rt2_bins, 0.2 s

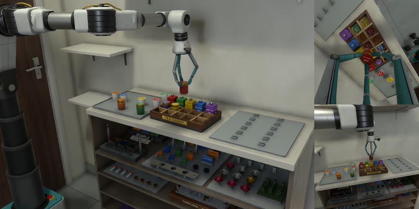R 473 -716 184, 8 -1 -100, -34 94 -4, 34, tips 0 -22 199, 21 12 199, -20 12 199. Base. Camera -731 -1385 604, 77 53 -36, 55 -83 -4

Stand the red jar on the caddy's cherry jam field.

0 127 126 114 128 128 128 227 128 128 128 128 128 128 129 129 128 128 128 128
